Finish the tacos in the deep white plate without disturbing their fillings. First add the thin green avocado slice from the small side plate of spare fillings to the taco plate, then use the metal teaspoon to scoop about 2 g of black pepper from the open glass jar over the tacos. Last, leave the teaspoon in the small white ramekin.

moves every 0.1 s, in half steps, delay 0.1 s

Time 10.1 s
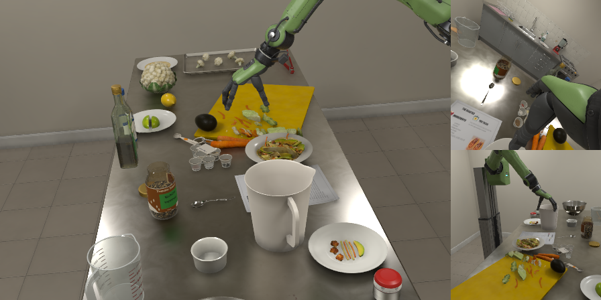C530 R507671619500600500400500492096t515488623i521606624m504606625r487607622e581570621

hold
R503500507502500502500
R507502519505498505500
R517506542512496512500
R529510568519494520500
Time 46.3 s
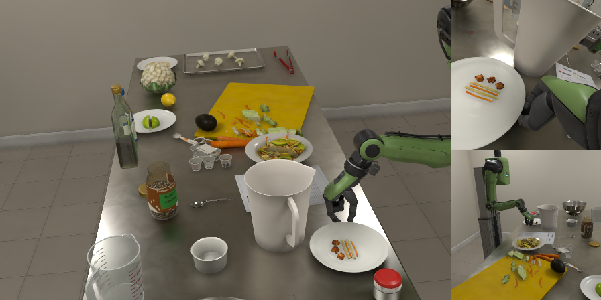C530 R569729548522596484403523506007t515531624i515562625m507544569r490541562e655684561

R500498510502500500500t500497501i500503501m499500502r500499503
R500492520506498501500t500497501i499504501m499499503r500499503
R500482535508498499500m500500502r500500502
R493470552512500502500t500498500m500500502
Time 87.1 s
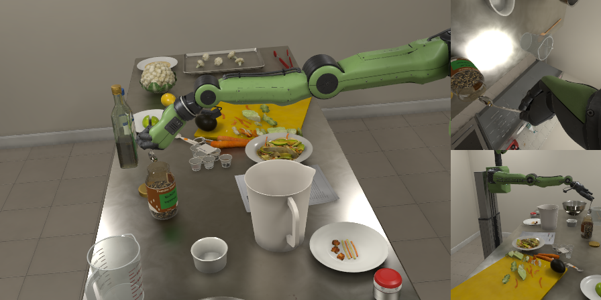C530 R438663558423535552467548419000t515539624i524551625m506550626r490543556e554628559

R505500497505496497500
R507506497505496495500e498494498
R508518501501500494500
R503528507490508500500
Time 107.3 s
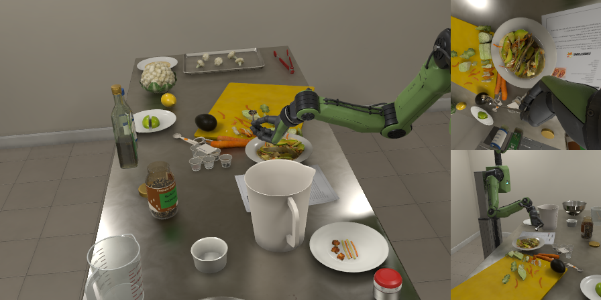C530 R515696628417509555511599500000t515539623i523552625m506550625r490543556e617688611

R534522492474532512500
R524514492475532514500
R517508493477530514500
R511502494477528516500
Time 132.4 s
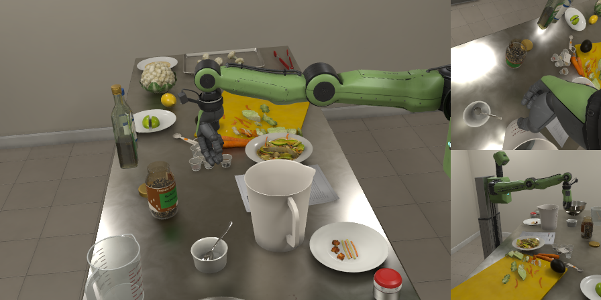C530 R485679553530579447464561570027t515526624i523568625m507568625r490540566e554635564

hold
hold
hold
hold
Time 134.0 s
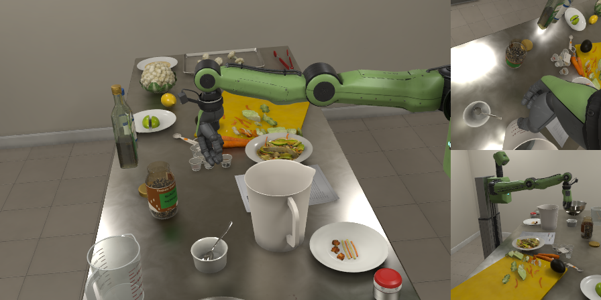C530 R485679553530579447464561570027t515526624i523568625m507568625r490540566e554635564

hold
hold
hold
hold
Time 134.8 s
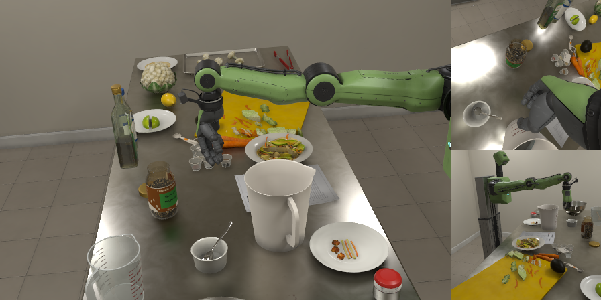C530 R485679553530579447464561570027t515526624i523568625m507568625r490540566e554635564

hold
hold
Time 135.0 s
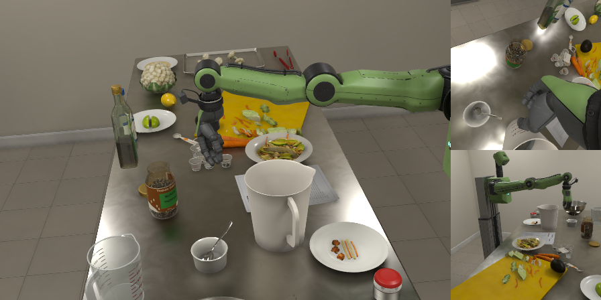C530 R485679553530579447464561570027t515526624i523568625m507568625r490540566e554635564

hold
hold
hold
hold
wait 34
done
